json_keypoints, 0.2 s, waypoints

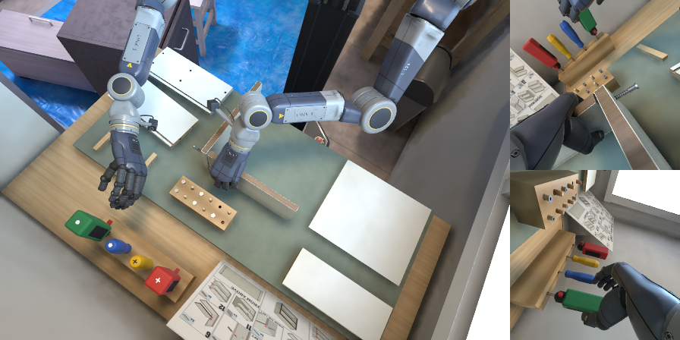R 699 -282 184, 91 -21 -37, 29 94 17, 55, tips 15 12 125, 21 82 125, 4 82 125, -12 82 122, -27 84 109. L 517 -94 65, -5 1 -100, -98 20 5, 9, tips 16 -31 123, 22 -56 125, 6 -56 124, -13 -56 121, -27 -55 109. Base. Camera 762 39 840, -35 -7 -93, -38 92 7
{"right": {"points": [590.5, -256.5, 228.1, 688.5, -317.0, 177.6, 709.9, -246.3, 190.2], "thumb": [15.0, 12.1, 124.5], "index": [21.0, 81.7, 125.4], "middle": [4.0, 82.3, 125.2], "ring": [-12.1, 82.4, 122.0], "little": [-27.1, 84.1, 108.8]}, "left": {"points": [522.4, -95.7, 184.8, 502.1, -90.9, 65.7, 530.9, -96.9, 64.2], "thumb": [15.9, -31.5, 123.2], "index": [21.9, -55.9, 124.6], "middle": [5.9, -56.0, 124.0], "ring": [-12.6, -55.9, 120.8], "little": [-27.1, -55.0, 109.4]}, "base": [0.0, 0.0, 0.000]}

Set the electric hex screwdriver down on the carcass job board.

{"right": {"points": [587.1, -255.3, 217.7, 690.0, -314.9, 176.7, 706.4, -241.5, 180.3], "thumb": [15.1, 11.9, 124.5], "index": [21.8, 81.6, 125.3], "middle": [4.0, 82.5, 125.2], "ring": [-12.1, 82.2, 122.0], "little": [-27.0, 84.1, 108.8]}, "left": {"points": [522.2, -95.3, 182.4, 506.0, -91.8, 63.2, 525.5, -95.8, 62.0], "thumb": [16.0, -70.6, 103.2], "index": [19.2, -31.5, 111.5], "middle": [4.9, -39.1, 114.0], "ring": [-11.8, -49.2, 117.9], "little": [-27.2, -53.8, 108.2]}, "base": [0.0, -0.1, 0.000]}
